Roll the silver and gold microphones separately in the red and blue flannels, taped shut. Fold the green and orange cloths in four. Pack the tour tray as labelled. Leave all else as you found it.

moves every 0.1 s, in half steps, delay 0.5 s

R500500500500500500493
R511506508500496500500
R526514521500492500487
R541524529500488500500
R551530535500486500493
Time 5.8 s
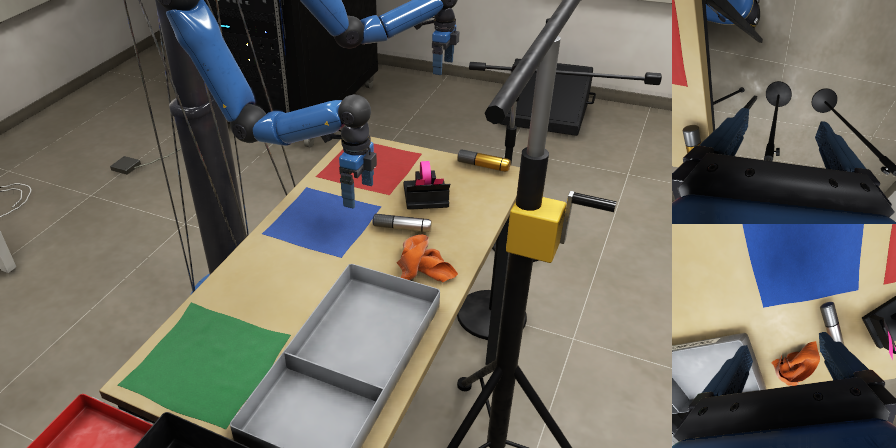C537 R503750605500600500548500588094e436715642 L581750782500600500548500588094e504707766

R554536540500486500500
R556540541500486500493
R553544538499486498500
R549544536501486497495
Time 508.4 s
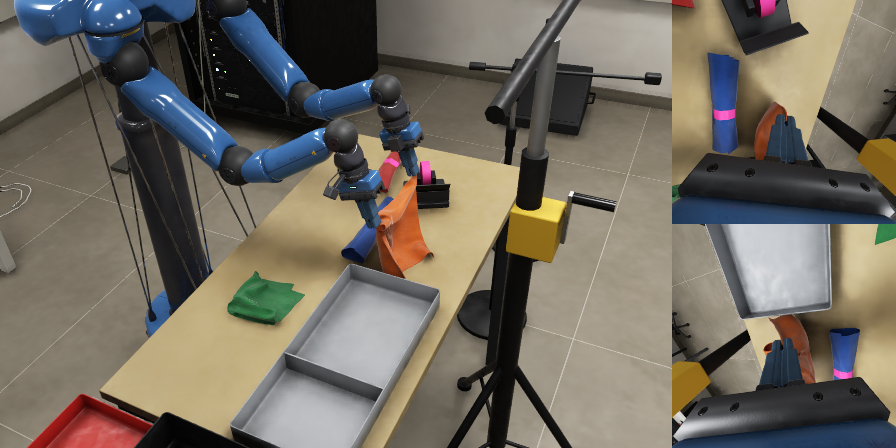C537 R511747572528595484418532547003e430726613 L539747623528595484583468454002e470721685

R498464501e498464501 L500464500e498464501
R498462501e498464501 L498462501e498464501
R500462500e498464501 L498464501e498464501
R501462502e498462501 L500464500e498464501
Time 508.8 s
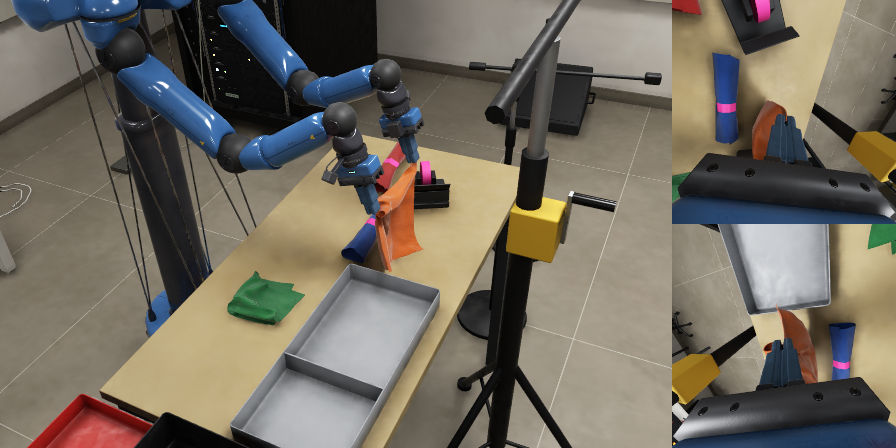C537 R511737572528595484418532547003e430717612 L539737624528595484583468454002e471712685

R501460502e498462501 L500460500e500462500
R500462500e498462501 L500460500e500462500
R500462500e498464501 L500462500e498464501
R498464501e498464501 L498462501e498464501
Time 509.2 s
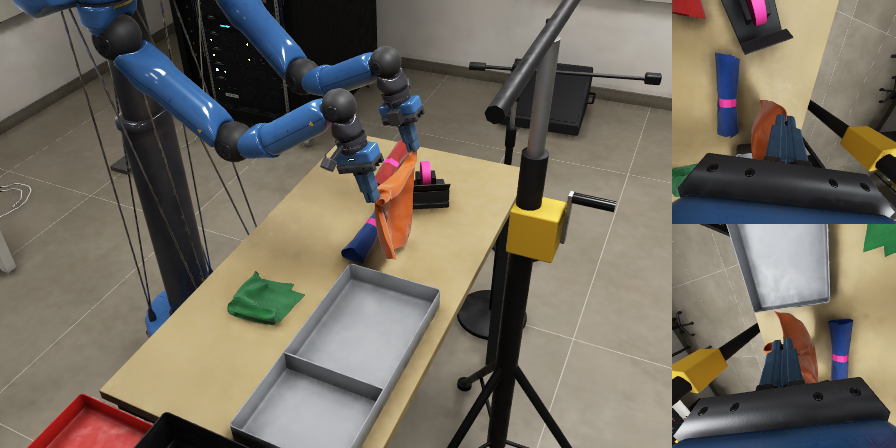C537 R511730572528595484418532547003e430709613 L539730623528595484583468454002e471704685

R498462501e498464501 L498462501e498464501
R500468500e496466502 L500468500e498466501
R500480500e496472502 L500480500e497472504
R498492501500498500500
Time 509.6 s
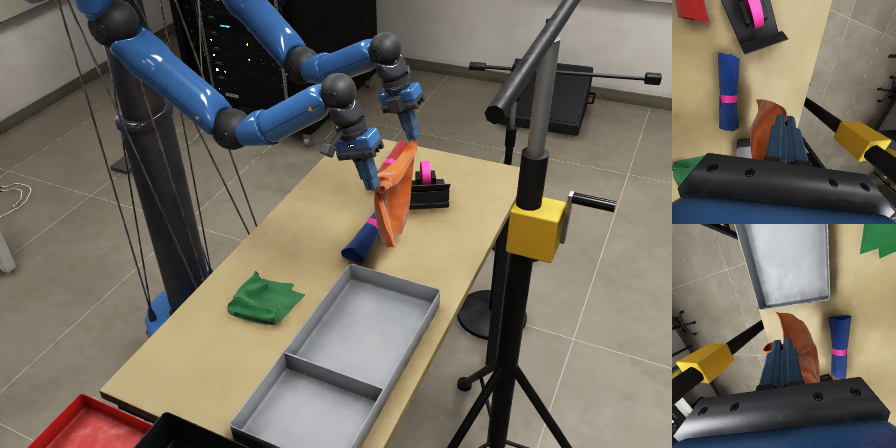C537 R511720572528595484418532547003e430700613 L539720623528595484583468454002e471695685

hold
hold
hold
hold
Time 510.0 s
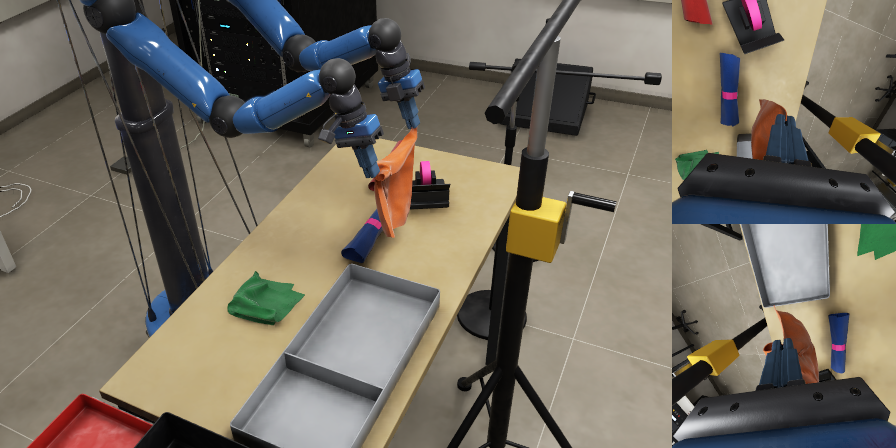C537 R511713572528595484418532547003e430692613 L539713623528595484583468454002e471687685

hold
hold
hold
R500498500
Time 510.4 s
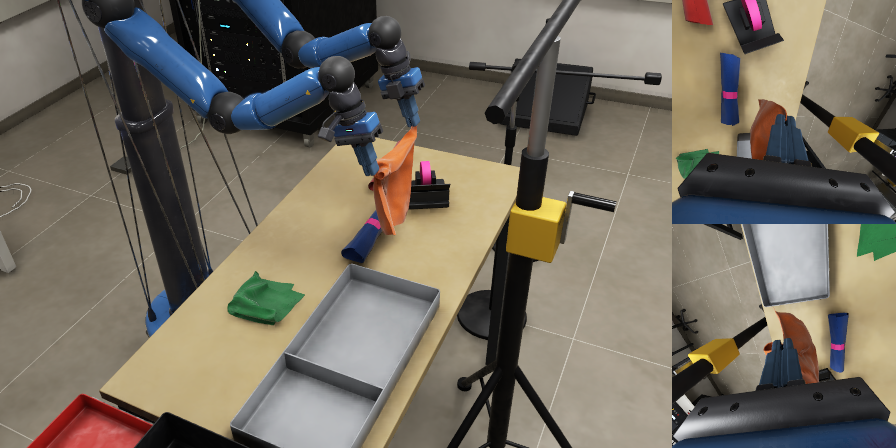C537 R511712572528595485417532546003e429691613 L539712623528595484583468454002e470685686

hold
hold
hold
hold
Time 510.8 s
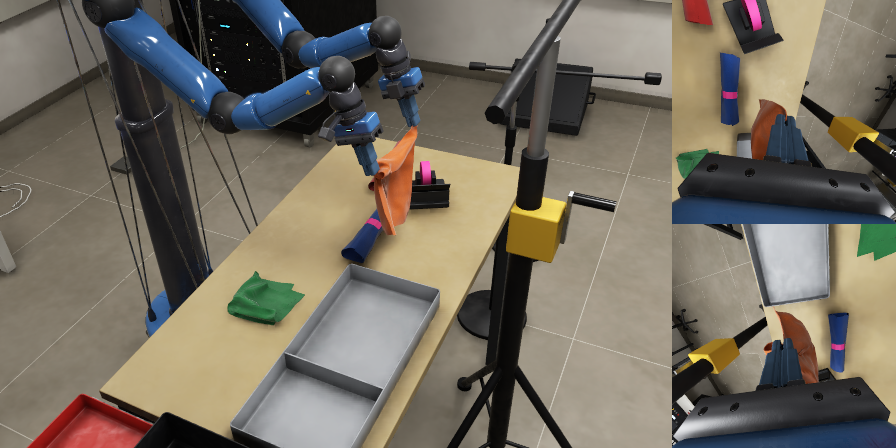C537 R511712572528595485417532546003e429691613 L539712623528595484583468454002e470685686

hold
hold
hold
hold
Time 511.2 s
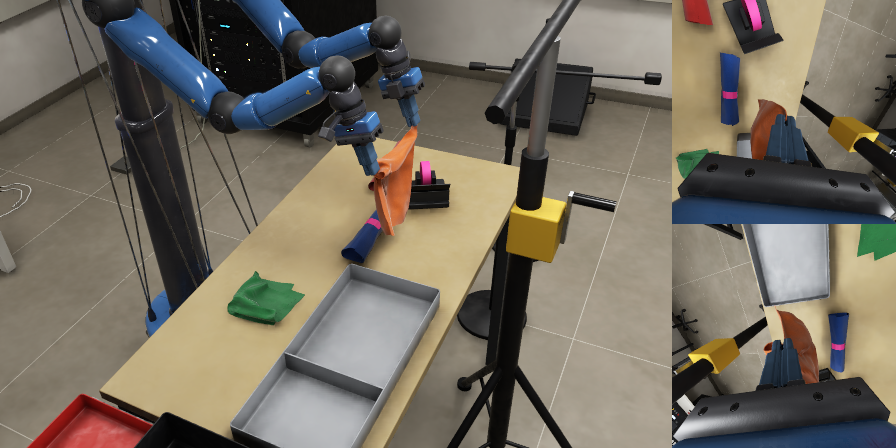C537 R511712572528595485417532546003e429691613 L539712623528595484583468454002e470685686

R484506508 L485498510499500498500
R469512518 L468498516498500496500
R457518526 L455498522498500496500
R451520531 L448498526498500496500
R444526535 L441500530497502495500
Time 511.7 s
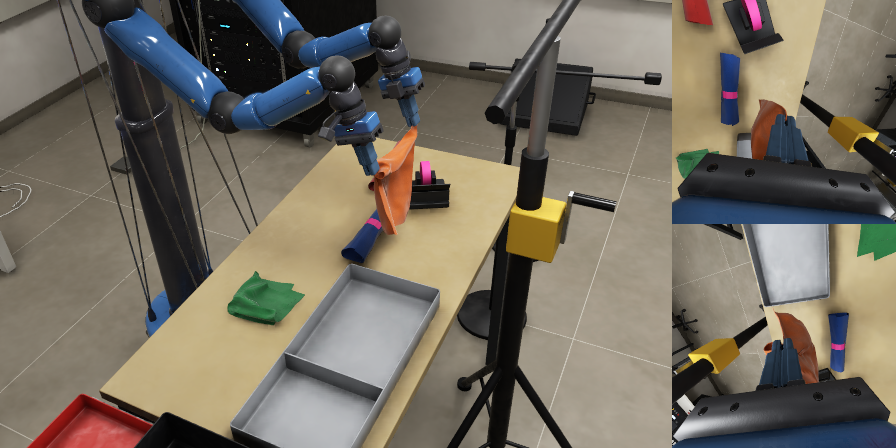C537 R511712572528595485417532546003e429691613 L539712623528595484583468454002e470685686

R440528537 L437500531497502495500
R438530538501500502500 L436500532497500495500
R438530538 L435500531497500495500
R440532537501500502500 L437502531497500495500
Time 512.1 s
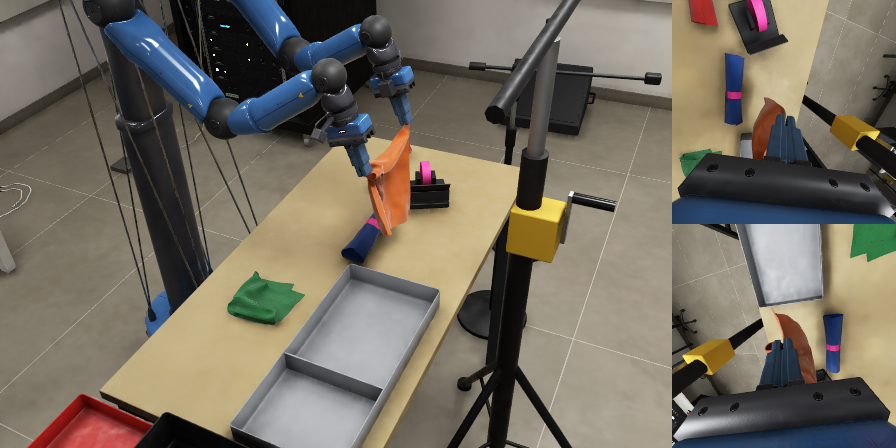C537 R507714574528595485417532546003e425696615 L535712626530594483582466455002e466692688

R443530538502500504500 L439502531498500496500
R445530537 L439502531498500496500
R446532536502500504500 L443504529499500494500
R448532535502500504500 L443508529499500494500
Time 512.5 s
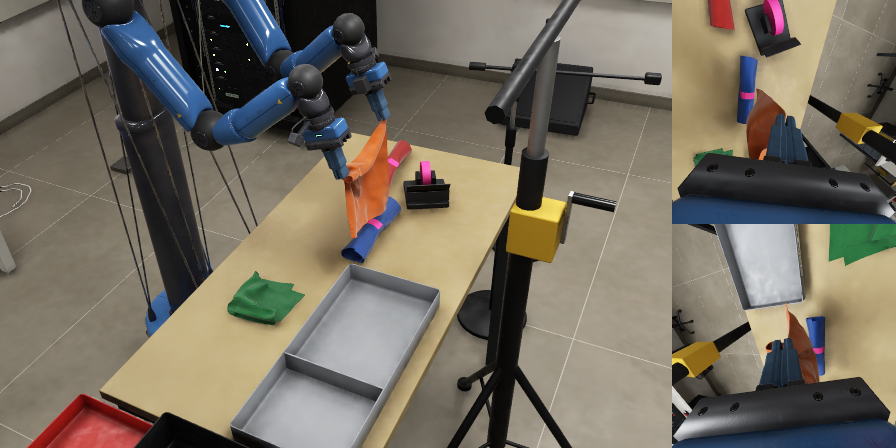C537 R494720582529595484417533546003e414707621 L522712632533592481581462455002e456703694

R448532535502500504500 L443508529497500495500
R449534537503500505500 L445510528496500496500
R449532537503500505500 L445512528497500495500
R450528534503500505500 L449512528498500496500
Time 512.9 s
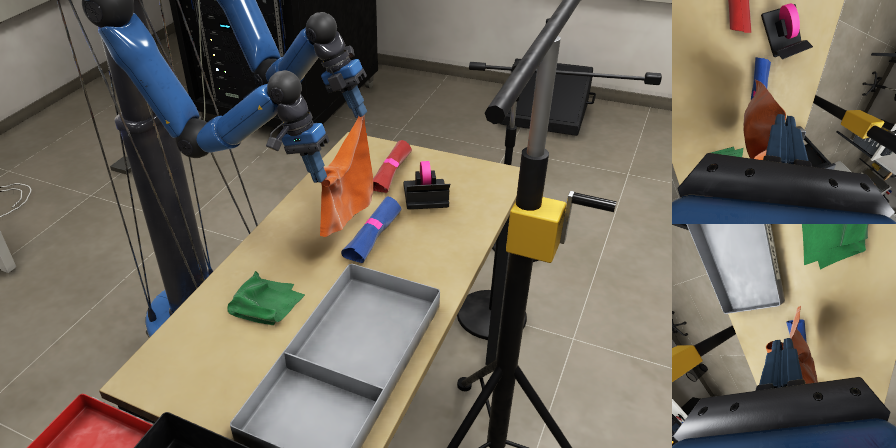C537 R481727591527595485417531546003e402715628 L508712639537590479579457456002e447711701

R451528531503500505500 L451512527499500498500
R453526531503500505500 L452514524
R453524531503500505500 L452514524
R450524530503500505500 L452514524
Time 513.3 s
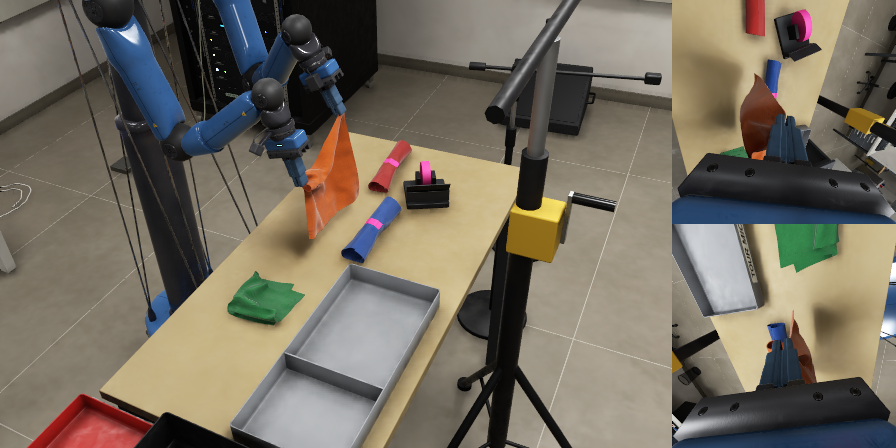C537 R469734598525596486416528547003e390720634 L495714646541588477577453457002e437717709

R448524531504500507500 L452516524
R451522531504500507500 L454516525
R454522530504500504500 L458516523
R459518525504500504500 L462514519501500502500
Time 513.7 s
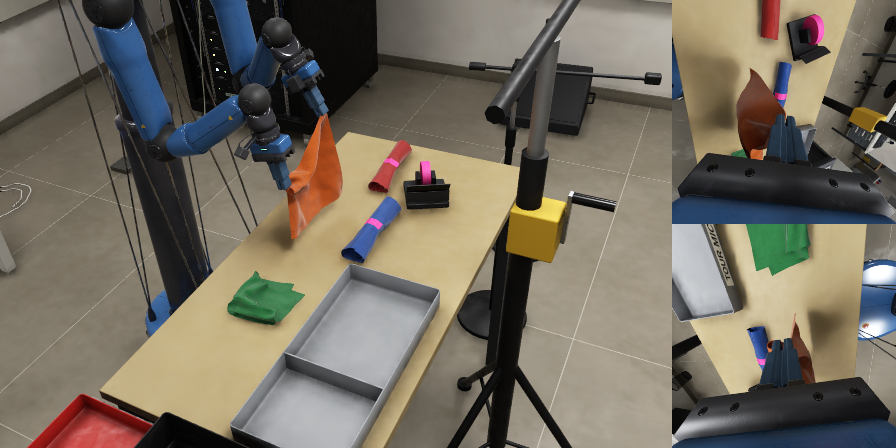C537 R457741607521597488415524547003e379723639 L482717653543587476576450458002e429721718

R463516521503500505500 L468512516
R471512517503500505500 L476512514
R479508513 L483508511
R489504505 L491504504501500502500
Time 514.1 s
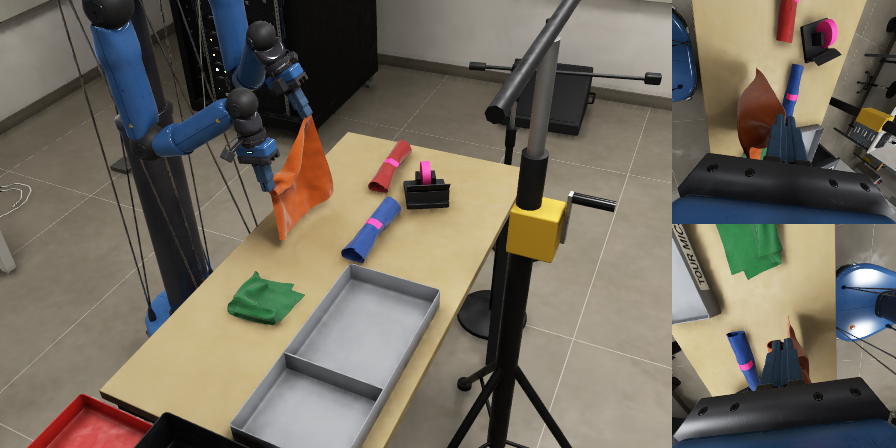C537 R445747614516598490414519548003e368724643 L471720658543587476576450458002e423723727

hold
L500500500
hold
hold
